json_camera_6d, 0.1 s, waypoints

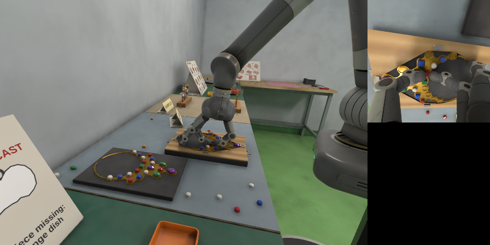R 98 77 727, -14 93 34, -98 -18 8, 6, tips 0 -18 158, 30 101 173, 0 11 160, -30 107 171. Base. Camera 1134, 5 -94 -33
{"arm": {"position": [0.098, 0.077, 0.727], "rotation": [-0.136, 0.322, -0.937, -0.981, -0.178, 0.082], "gripper": 0.006, "thumb": [0.000, -0.018, 0.158], "index": [0.030, 0.101, 0.173], "middle": [0.000, 0.011, 0.160], "ring": [-0.030, 0.107, 0.171]}, "base": [0.000, 0.000, 0.000]}

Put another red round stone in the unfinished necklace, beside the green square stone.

{"arm": {"position": [0.098, 0.074, 0.726], "rotation": [-0.138, 0.326, -0.935, -0.981, -0.173, 0.084], "gripper": 0.013, "thumb": [0.000, -0.022, 0.158], "index": [0.030, 0.101, 0.173], "middle": [0.000, 0.016, 0.160], "ring": [-0.030, 0.110, 0.170]}, "base": [0.000, 0.000, 0.001]}
